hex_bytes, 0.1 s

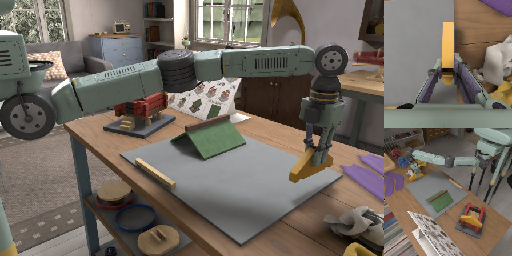R 313 347 688, 0 100 0, 56 0 -83, 19. Base. Camera 1253, 0 37 93, 100 0 0

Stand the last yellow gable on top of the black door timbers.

7C57487DC80480384EEBF800800800
